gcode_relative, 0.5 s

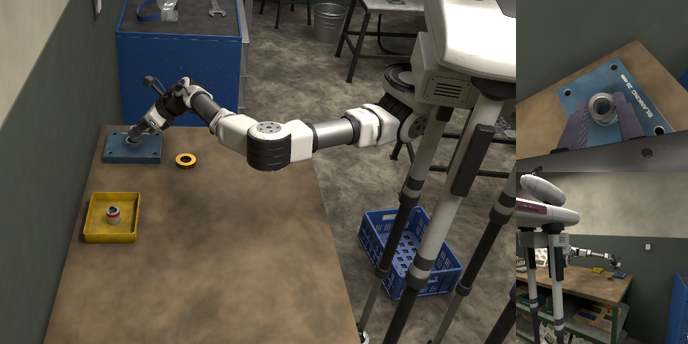R 937 -60 81, 72 -5 -69, -8 -100 0, 31. Base. Camera 454 1111 930, 8 -78 -62, -98 -17 8

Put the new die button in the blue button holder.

G91 G1 X5.9 Y-0.8 Z-9.6 A0.0 B0.0 C0.0 S0.3
